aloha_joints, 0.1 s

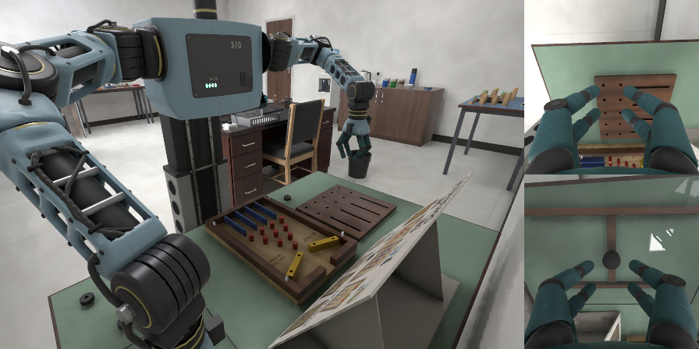R joints 81 49 -116 68 97 -57 -159, 522 -365 844, 1 0 -100, -100 4 -1, 46, tips 19 -31 131, 19 31 131, -19 31 131, -19 -31 131. L joints 72 105 -99 129 76 -66 -156, 288 412 929, 0 0 -100, 100 -3 0, 30, tips 18 23 131, 19 -23 131, -19 -23 131, -19 23 131. Torso joints 781. Base. Camera 722 -417 1256, -68 61 -41, 67 74 -2
[1.252, 1.838, -1.733, 2.248, 1.329, -1.152, -2.722, 0.27, 0.018, 0.023, 0.131, 0.019, -0.023, 0.131, -0.019, -0.023, 0.131, -0.019, 0.023, 0.131, 1.411, 0.848, -2.017, 1.193, 1.687, -0.997, -2.767, 0.41, 0.019, -0.031, 0.131, 0.019, 0.031, 0.131, -0.019, 0.031, 0.131, -0.019, -0.031, 0.131, 0.781, 0.000, 0.000, 0.000]

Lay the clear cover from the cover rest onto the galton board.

[1.252, 1.838, -1.733, 2.247, 1.329, -1.151, -2.722, 0.27, 0.018, 0.023, 0.131, 0.019, -0.024, 0.132, -0.019, -0.024, 0.131, -0.019, 0.023, 0.131, 1.360, 0.803, -2.014, 1.126, 1.688, -0.971, -2.779, 0.21, 0.019, -0.019, 0.131, 0.019, 0.018, 0.131, -0.019, 0.019, 0.131, -0.019, -0.019, 0.131, 0.781, 0.000, 0.000, 0.000]
